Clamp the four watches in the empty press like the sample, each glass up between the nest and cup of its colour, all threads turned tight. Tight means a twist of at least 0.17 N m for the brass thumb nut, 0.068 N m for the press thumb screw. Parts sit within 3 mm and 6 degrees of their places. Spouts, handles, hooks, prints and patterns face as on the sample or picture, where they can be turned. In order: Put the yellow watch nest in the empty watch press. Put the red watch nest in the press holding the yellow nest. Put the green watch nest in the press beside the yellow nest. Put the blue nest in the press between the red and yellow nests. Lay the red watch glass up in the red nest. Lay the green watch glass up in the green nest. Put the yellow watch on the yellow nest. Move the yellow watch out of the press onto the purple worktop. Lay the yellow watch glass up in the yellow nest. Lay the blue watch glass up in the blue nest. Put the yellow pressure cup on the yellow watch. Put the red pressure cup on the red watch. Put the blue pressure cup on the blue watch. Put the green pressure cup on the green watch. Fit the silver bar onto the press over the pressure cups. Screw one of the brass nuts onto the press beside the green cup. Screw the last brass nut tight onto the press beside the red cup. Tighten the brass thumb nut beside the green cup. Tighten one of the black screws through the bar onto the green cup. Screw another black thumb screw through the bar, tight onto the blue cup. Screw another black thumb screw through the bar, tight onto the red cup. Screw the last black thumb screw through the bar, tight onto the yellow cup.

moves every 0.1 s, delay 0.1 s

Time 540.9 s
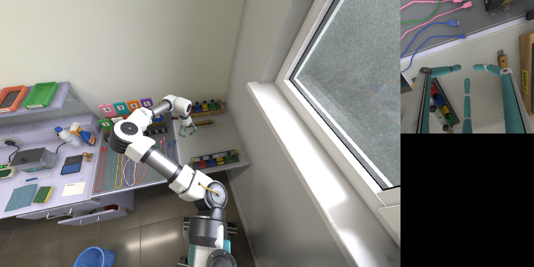C556 R472720404499600506540495591036t500476699i521512699m479512699e435613325 E416556

R459504566505425495500e519511537
R459508566505424494500e519517539
R459512566506424494500e520524542
R459515566506425493500e521531544
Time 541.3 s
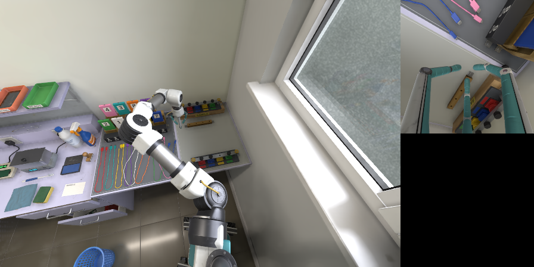C556 R459722425499600509460491591036t500476699i521512699m479512699e440617336 E416556

R459518565505425493500e524538546
R462518560505426492500e524542544
R467518553505429492500e522550540
R477517539505442494500e517545531
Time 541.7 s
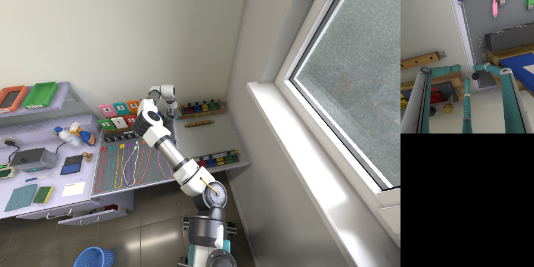C556 R446729444498599512406494535036t500476699i521512699m479512699e447628348 E416556

R485515525504458496500
R493511512502476498500
R497507504501488499500
R500503500
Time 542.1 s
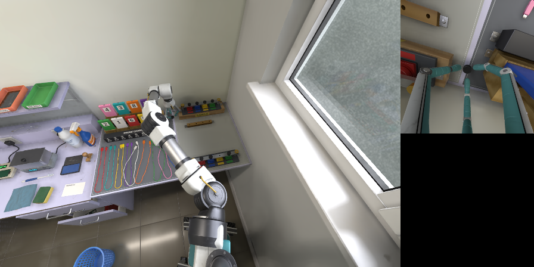C556 R442733451497599514400497499036t500476699i521512699m479512699e449636353 E416556

hold
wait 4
R501498497
hold
hold
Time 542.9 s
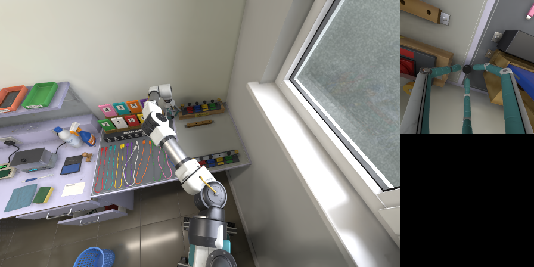C556 R442734451497599514400497497036t500476699i521512699m479512699e449636353 E416556

hold
R501501500502499500500
R500504502504499501500
R499506503504498501500
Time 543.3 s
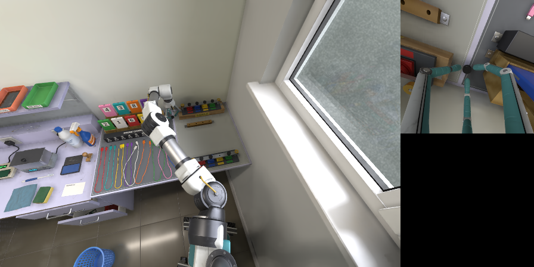C556 R442734451497599515400497497036t500476699i521512699m479512699e449636352 E416556

R499507503504498501500
R500505502
R500504500503499500500
R500507499
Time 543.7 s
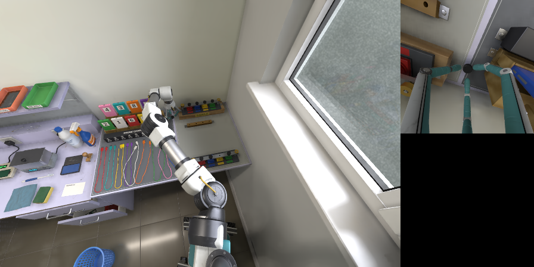C556 R441737453496598519400497495036t500476699i521512699m479512699e448637352 E416556

R501511499
R501512498
R501510499
hold
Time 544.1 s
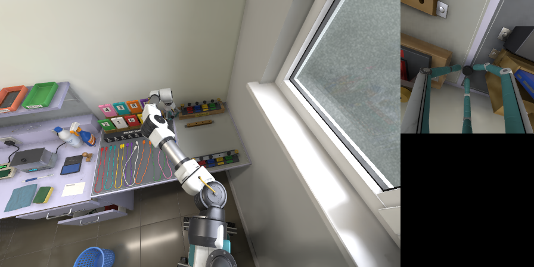C556 R441740453496598520400497495036t500476699i521512699m479512699e447639352 E416556

hold
hold
Rt500502500i498499500m501499500
Rt500505500i496498500m503498500
hold
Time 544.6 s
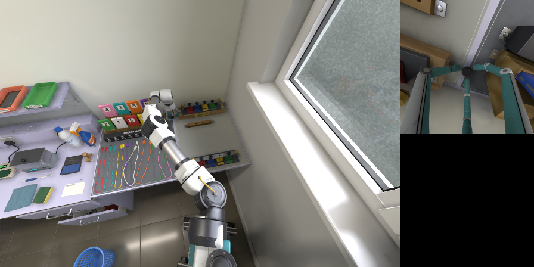C556 R441741453496598520400497495034t500477699i520511699m479512699e447640352 E416556

Rt500505500i496498500m503498500
Rt500505500i496498500m503498500
Ri496498500m503498500
Rt500499500i500499500m499501501
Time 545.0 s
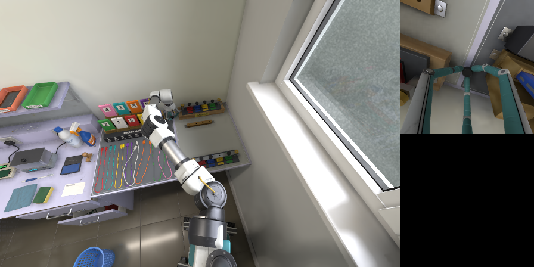C556 R441741453496598520400497495025t500483700i516510700m482510699e447640352 E416556

Rt500504499i495496498m505498499
R501499498t500508497i490493496m510494496
Ri491495497m509495497
Rt500507498
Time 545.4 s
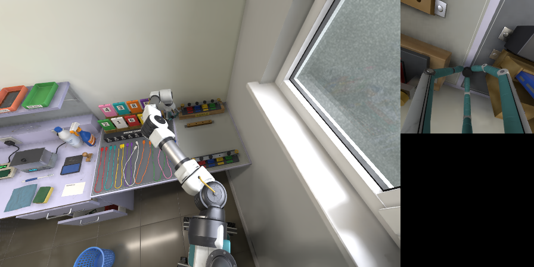C556 R441741453496598520400497495022t500484699i515509699m484509699e447640352 E416556

Ri491495497m507496498
hold
Rt500506498
R501498498
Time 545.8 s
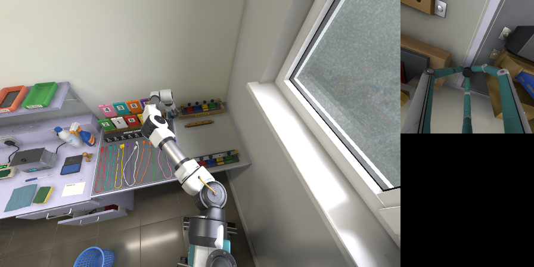C556 R441741453496598520400497495022t500484699i515509699m483510699e447640352 E416556

hold
hold
R504493496
R508485492500501501500
R518470481500503501500e498471491
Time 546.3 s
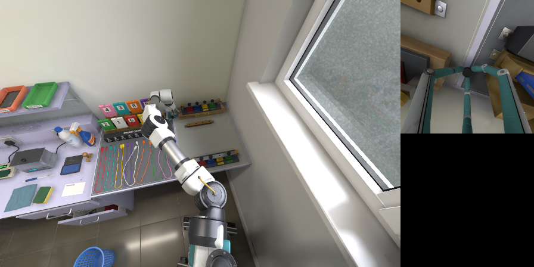C556 R442741453496598520400497495022t500484699i515509699m483510699e447638351 E416556

R529457469499505501500e496455482
R541454457499506500500e495445474
R550459448499507500500e498444472
R555472444499507499500i490494496m508495497
